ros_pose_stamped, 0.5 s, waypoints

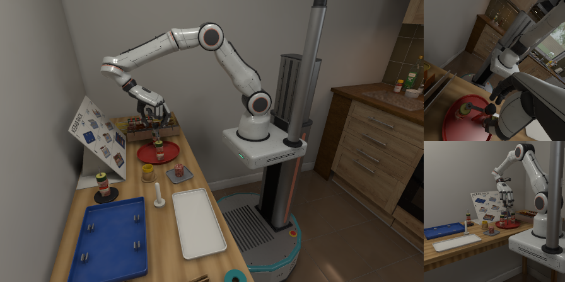R 521 -150 1025, 0 1 -100, -96 29 0, 50, tips 22 31 176, 34 102 178, 9 102 178, -14 57 91, -31 56 82. Base. Camera 679 871 1481, -36 -80 -48, -91 41 0
pose: {position: {x: 0.5208, y: -0.1496, z: 1.0251}, orientation: {x: -0.597, y: 0.802, z: 0.004, w: 0.006}}
gripper: {position: 0.0502}
thumb: {thumb_x: 0.0217, thumb_y: 0.0309, thumb_z: 0.1763}
index: {index_x: 0.0339, index_y: 0.1024, index_z: 0.1776}
middle: {middle_x: 0.0086, middle_y: 0.1024, middle_z: 0.1777}
ring: {ring_x: -0.0140, ring_y: 0.0572, ring_z: 0.0908}
little: {little_x: -0.0308, little_y: 0.0559, little_z: 0.0815}
base: {forward: 0.0000, left: 0.0000, turn_left: 0.000}

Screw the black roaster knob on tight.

pose: {position: {x: 0.5202, y: -0.1491, z: 1.0247}, orientation: {x: -0.918, y: 0.397, z: 0.001, w: 0.001}}
gripper: {position: 0.0507}
thumb: {thumb_x: 0.0218, thumb_y: 0.0304, thumb_z: 0.1764}
index: {index_x: 0.0340, index_y: 0.1026, index_z: 0.1776}
middle: {middle_x: 0.0086, middle_y: 0.1025, middle_z: 0.1777}
ring: {ring_x: -0.0140, ring_y: 0.0573, ring_z: 0.0929}
little: {little_x: -0.0305, little_y: 0.0558, little_z: 0.0839}
base: {forward: -0.0001, left: 0.0000, turn_left: 0.000}
